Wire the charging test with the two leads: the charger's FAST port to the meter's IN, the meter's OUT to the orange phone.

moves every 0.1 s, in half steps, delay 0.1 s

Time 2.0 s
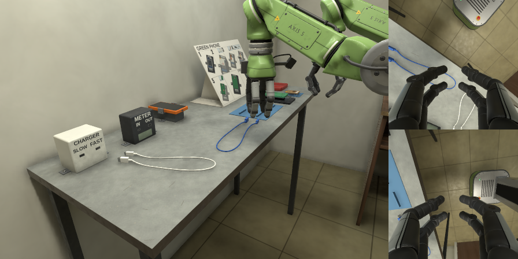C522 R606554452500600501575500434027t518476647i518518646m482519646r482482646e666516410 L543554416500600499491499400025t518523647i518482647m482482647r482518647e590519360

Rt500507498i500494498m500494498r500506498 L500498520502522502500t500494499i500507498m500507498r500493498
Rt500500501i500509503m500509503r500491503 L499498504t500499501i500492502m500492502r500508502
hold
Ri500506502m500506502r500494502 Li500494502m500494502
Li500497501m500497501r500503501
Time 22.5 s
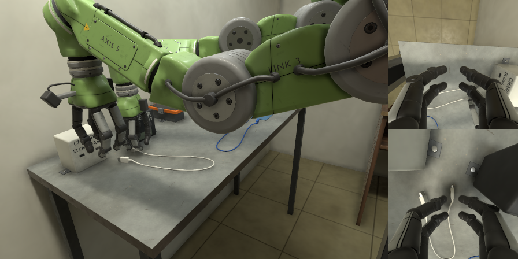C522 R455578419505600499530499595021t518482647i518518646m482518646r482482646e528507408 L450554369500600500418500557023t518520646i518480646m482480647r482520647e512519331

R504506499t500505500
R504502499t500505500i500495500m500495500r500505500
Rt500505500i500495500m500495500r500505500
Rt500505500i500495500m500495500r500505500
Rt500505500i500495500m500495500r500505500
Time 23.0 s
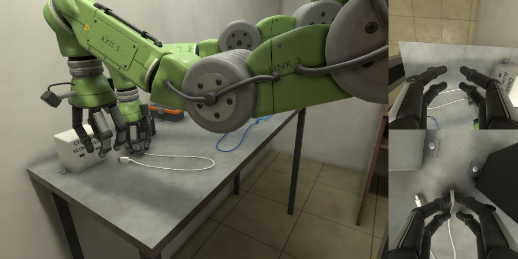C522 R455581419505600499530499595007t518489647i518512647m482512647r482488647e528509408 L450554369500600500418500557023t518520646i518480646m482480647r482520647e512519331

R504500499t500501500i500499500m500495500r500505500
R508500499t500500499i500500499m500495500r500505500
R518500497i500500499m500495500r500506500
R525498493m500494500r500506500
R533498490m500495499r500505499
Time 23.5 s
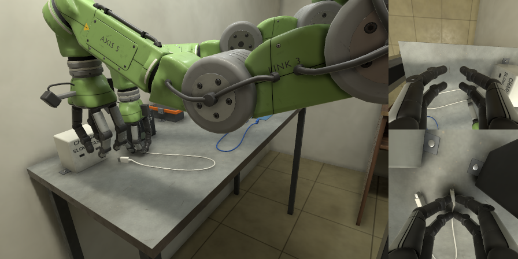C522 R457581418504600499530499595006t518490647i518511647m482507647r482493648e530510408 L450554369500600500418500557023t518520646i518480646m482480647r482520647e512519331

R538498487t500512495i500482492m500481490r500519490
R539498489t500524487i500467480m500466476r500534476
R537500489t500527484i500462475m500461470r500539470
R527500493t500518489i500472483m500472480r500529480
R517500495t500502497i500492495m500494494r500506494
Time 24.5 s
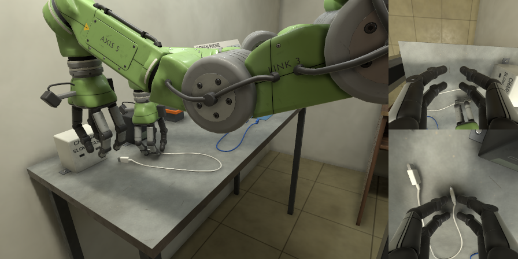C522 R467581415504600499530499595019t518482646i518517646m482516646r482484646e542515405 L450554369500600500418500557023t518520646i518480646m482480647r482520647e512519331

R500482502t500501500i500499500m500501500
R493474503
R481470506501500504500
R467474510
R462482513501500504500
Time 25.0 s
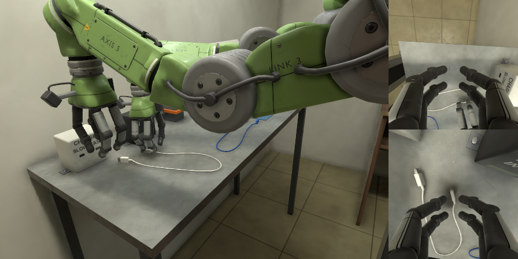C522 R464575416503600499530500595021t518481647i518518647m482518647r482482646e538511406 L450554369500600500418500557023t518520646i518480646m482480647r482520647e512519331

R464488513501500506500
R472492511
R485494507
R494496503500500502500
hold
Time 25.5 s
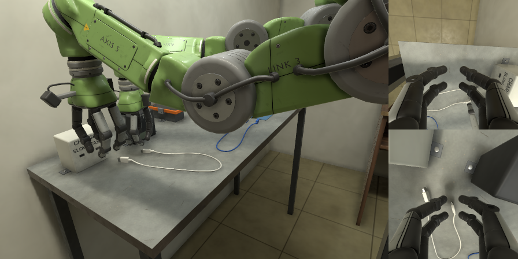C522 R456573418501600500530500595021t518482647i518518647m482518647r482482646e532508407 L450554369500600500418500557023t518520646i518480646m482480647r482520647e512519331

hold
hold
hold
hold
R502508498500490502500
R501516496500480502500
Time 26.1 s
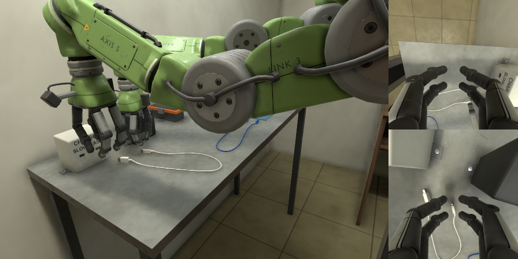C522 R456573418500600500530500595021t518482647i518518647m482518647r482482646e532509407 L450554369500600500418500557023t518520646i518480646m482480647r482520647e512519331

R501526496500476500500
R501530496500476500500t500503500i500497500m500497500r500502500
R502526498500484500500t500505500i500495500m500495500r500505500
R502516500t500505500i500495500
R502508500t500505500i500495500m500495500r500505500
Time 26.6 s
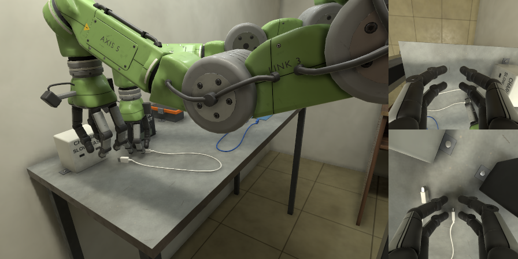C522 R455580417500600500512500599016t518484647i518516647m482516647r482483647e532510407 L450554369500600500418500557023t518520646i518480646m482480647r482520647e512519331

Rt500505500i500495500m500495500r500505500
Rt500505500i500495500m500495500r500505500
Rt500505500i500495500m500495500r500505500
Rt500505500i500495500m500497500r500502500
Rt500502500i500497500m500498500
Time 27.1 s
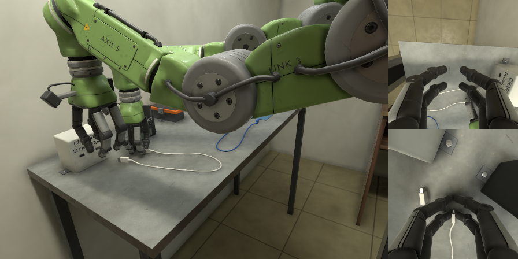C522 R455581417500600500511500599000t518492647i518508647m482510647r482490647e532511407 L450554369500600500418500557023t518520646i518480646m482480647r482520647e512519331

Rt500510494i500484491m500482491r500518491
R504498499t500521486i500469479m500467479r500533479
R504488499500502502500t500528480i500460469m500458468r500542468
R502478502503506504500t500525483i500465473m500461472r500539472
R505468503506520511500t500518489i500473482m500469481r500531481
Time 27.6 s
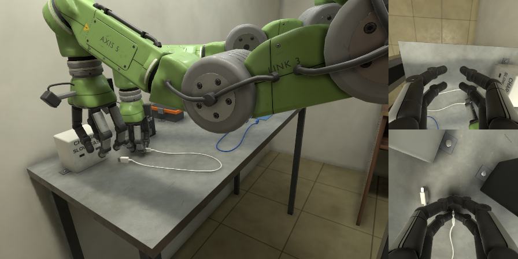C522 R455579417499600500513500599000t518496645i518505645m482508646r482492646e532511407 L450554369500600500418500557023t518520646i518480646m482480647r482520647e512519331

R509460502512536520500t500510493i500482489m500477488r500522488
R513458504514554534500t500503497i500492495m500486494r500513494
R519458505515568546500t500497500i500502500m500496499r500504499 L504498501
R530464507512576555500 L506496509
R538470509507576560500m500495498 L510494522502500498500
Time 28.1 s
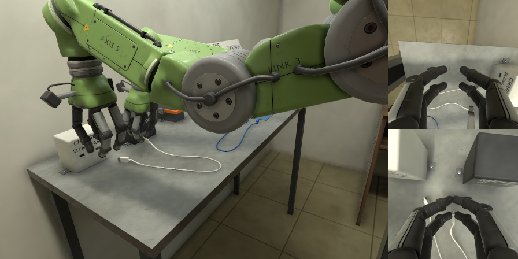C522 R458568419470593520562503578000t518492645i518507645m482509647r482490647e553523401 L450554370500600500418500557023t518520646i518480646m482480647r482520647e512518332

R545476510500572563500t500504498i500494497m500487494r500513495 L520488551502500491500
R548480507494566568500t500517491i500477486m500472483r500529484 L529484578502500487500
R550484507489562573500t500526483i500465473m500459470r500541470 L537478599501500486500
R550488507486558576500t500520487i500472480m500465476r500535476 L541476608503498483500
R550490505480552579500t500513492i500481488m500473484r500527484 L543478608505498483500
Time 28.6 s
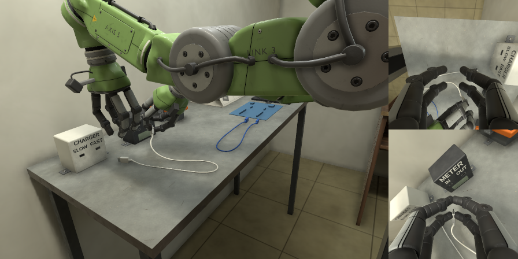C522 R469562422440568541580550533000t518495643i518504643m482508646r482492646e579535399 L457551389511599501418508557023t518520646i518480646m482480647r482520647e508511339

R547492501477544582500t500505496i500490495m500482491r500518491 L543484600505498483500
R543494500475536582500t500498500i500500501m500491496r500508496 L542496582505500483500
R537498501476528578500t500496501i500505502m500495498r500504498 L538506564505500485500
R526500499481518561500t500497501 L530510543504498489500e495488519
R516500497487510541500i500503501r500505498 L521510525502498491500
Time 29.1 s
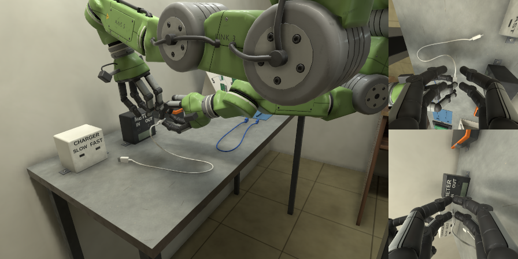C522 R480559424422529555530595493000t518491644i518507644m482509646r482490646e604542401 L468549412526597504420519557023t518520646i518480646m482480647r482520647e502503352

R508500499494504521500t500511495i500485492m500479490r500521490
Rt500522487i500469479m500465477r500535477 L502500500
R502500498t500526483i500465473m500458469r500542469
Rt500519489i500473482m500465477r500535477 L502500498502500500500
Rt500512494i500482490m500473485r500527485
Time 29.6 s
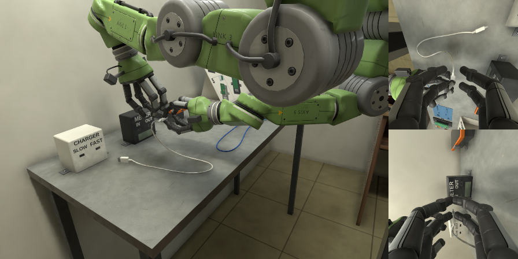C522 R481559424420521556517598488000t518495642i518504642m482508646r482492646e607544402 L470550414529596505420521557023t518520646i518480646m482480647r482520647e502501354

Rt500505497i500491496m500482491r500518491
Rt500498501i500501501m500492497r500509497
Rt500495502i500505503m500496499r500504499
Ri500505502m500495498
Rt500502498i500497498m500488494r500512494
Rt500516491i500478486m500471483r500529483
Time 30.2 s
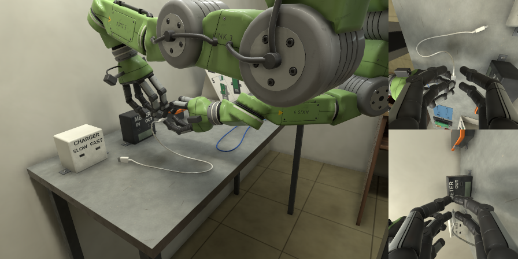C522 R481559424420521556517598488003t518490644i518509645m482509647r482490647e607544402 L470550414529596505420521557023t518520646i518480646m482480647r482520647e502501353

R500498498t500526483i500464473m500459470r500541470
Rt500522486i500470478m500461472r500539472
Rt500514492i500479487m500469481r500531481
R502500498t500507496i500487493m500477488r500523488
Rt500501500i500497499m500487494r500513494
Rt500494502i500506503m500496498r500504498
Ri500506503
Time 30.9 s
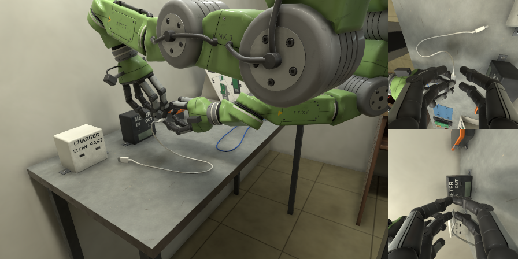C522 R481559423420521556517598488000t518493643i518505643m482509646r482491646e607544402 L470550414529596505420521557023t518520646i518480646m482480647r482520647e502501353

Rm500495498r500505498
Rt500511495i500485492m500477489r500522489
Rt500524487i500468478m500463476r500536476
Rt500527484i500464473m500458469r500542469
Rt500520488i500471480m500463474r500538474
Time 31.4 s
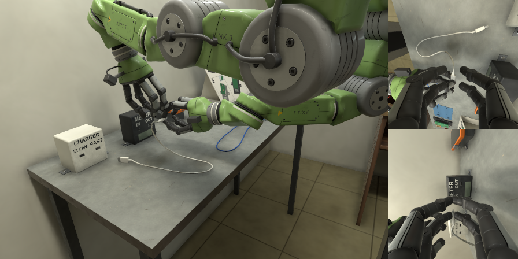C522 R481559423420521556517598488000t518495642i518504642m482508646r482491646e607544402 L470550414529596505420521557023t518520646i518480646m482480647r482520647e502501353

Rt500513492i500479487m500470482r500530482
Rt500506496i500488494m500479489r500522489
Rt500499500i500497500m500488495r500513495
Rt500494502i500506503m500496498r500504498 L502500500
Rr500505498 L504508499
Rt500498501i500503501m500493497r500507497 L506518499502498500500
Rt500513494i500483490m500476487r500524487 L508530499
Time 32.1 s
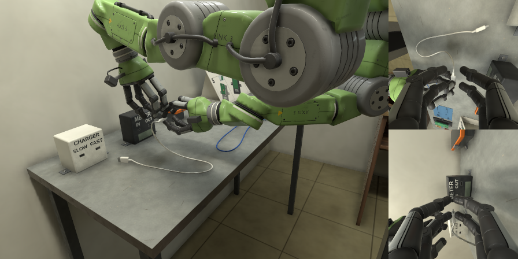C522 R481559423420521556517598488004t518489644i518509645m482509646r482490646e607544402 L470552414529596505420521557023t518520646i518480646m482480647r482520647e502502353

Rt500525486i500467477m500462475r500538475 L510534498t500497500i500503500m500504500r500496500
Rt500525484i500466474m500458469r500541469 L510530498500498500500t500496500i500505500m500505500r500495500
Rt500519488i500473481m500463475r500537475 L508518500t500496500m500505500r500495500
Rt500512493i500481489m500471483r500529483 L506510499t500496500i500505500m500505500r500494500
Rt500505497i500489495m500479490r500521490 Lt500496500i500505500m500505500r500494500
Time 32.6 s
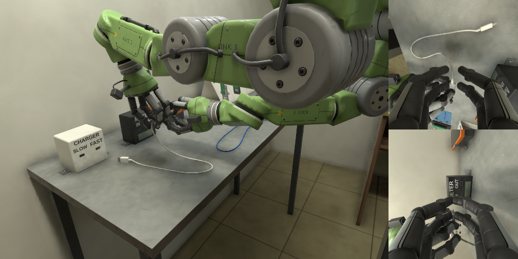C522 R481559423420521556517598488000t518495642i518505642m482508646r482492646e607544402 L472559414529595506419521555014t518515646i518485646m482485647r482515647e504508352

Rt500499500i500499500m500489495r500512495 Lt500496500i500505500m500505500r500494500
Rt500494502i500506503m500496498r500504498 Lt500496500i500505500m500501499r500499499
Ri500506503r500505498 Lt500496500i500505500m500500499r500499499
Rt500496501i500506502m500495498r500504498 L502500500t500496500i500505500
Rt500495502i500506502m500499499r500501499 Lt500496501i500505500
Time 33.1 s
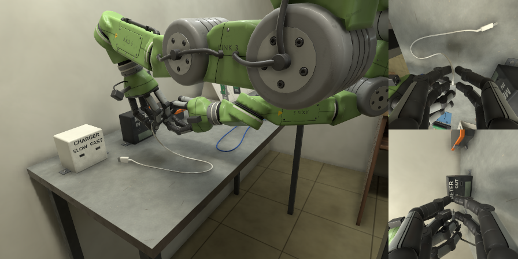C522 R481559423420521556517598488005t518489644i518510645m482510646r482490646e607544402 L472559414529596506419521555001t518509646i518492647m482486647r482513647e504508352

R502498498500502500500t500492502i500509502m500505500r500495500 Lt500496501
R504498499t500491502i500510502m500508500r500492500 Lt500499499i500503499m500503499r500496499
R508498500t500494501i500507501m500508500r500492500 Lt500491494i500515492m500516493r500484493
R519496505497498494500 Lt500487493i500520490m500521492r500479491
R533492512490500488500t500500501i500501499m500502500r500498500 L500500500498492502500t500477487i500533479m500534481r500466480
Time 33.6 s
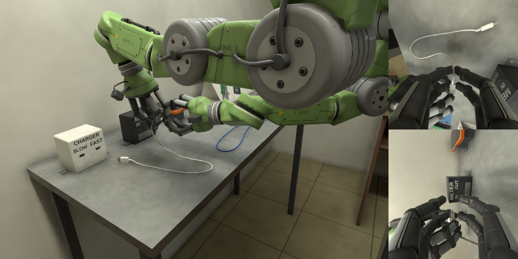C522 R483559424420523556519597487025t518479646i518520647m482518646r482482646e609543402 L472560414529595506419521555000t518506646i518496646m482488646r482511646e504508352

R544488526481502473500t500501500i500499499 L499502504495476505500t500470481i500541468m500543470r500457469
R550486538472502460500 L498504511492458510500i500541467
R547486546465500452500t500501500i500499500 L495508515486438513500
R542486553459500445500t500501500 L493512520486422515500
R539486554458500441500 L494514523489414516500
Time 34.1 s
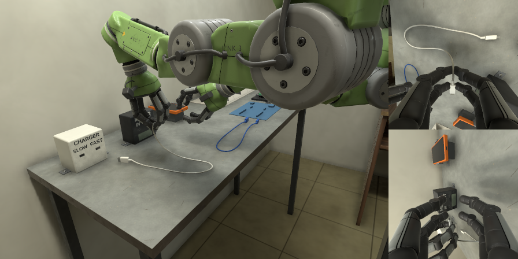C522 R494557434434559547548581466023t518480646i518519646m482518646r482482646e612538398 L470561417519598507403517519000t518505645i518496646m482489646r482510646e506508353

R539488554458498441500t500501500i500499500 L494518523491412518500
R539488556458498441500 L496524523495412517500
R539488556458500441500 L498528521499414516500
R539490556461502444500 L495530519503418516500
R536490550466502451500 L495530519507430515500
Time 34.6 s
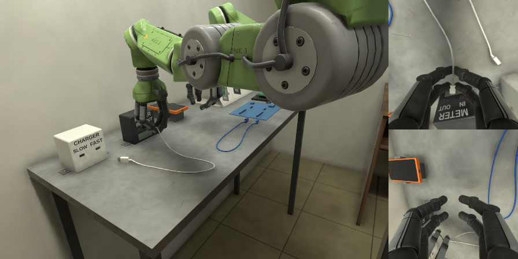C522 R505556448477596516579528445021t518482646i518518646m482518646r482482646e584527402 L468568424497600508419502441000t518505645i518496646m482489646r482510646e510510354

R528492540475502466500 L491524518506452511500
R519494525486502480500 L488516512503474506500
R512496510496500489500 L491506508502488502500
R504498501 L496502503
hold
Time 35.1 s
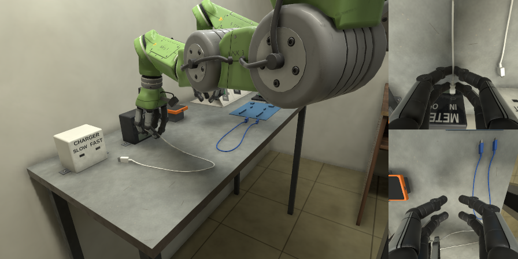C522 R511554456500600499582500442021t518482646i518518646m482518646r482482646e572514412 L465573428488599508443500418000t518505645i518496646m482489646r482510646e511512356

hold
L500498498
hold
hold
hold
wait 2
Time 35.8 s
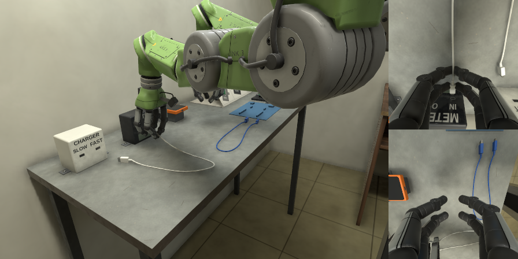C522 R511555456500600500582500442021t518482646i518518646m482518646r482482646e571514412 L465573428488599508443500418000t518505645i518496646m482489646r482510646e511512356

hold
hold
L501498496
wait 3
L496500501500502500500
L492498501500502498500
L490498502499502496500
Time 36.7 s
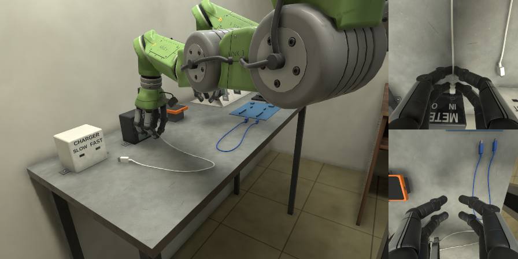C522 R511555456500600500582500442021t518482646i518518646m482518646r482482646e571514412 L465573428488599508442500419000t518505645i518496646m482489646r482510646e511512356

L489496504499504496500
L491498504
L491498504
L491498506
L491496506
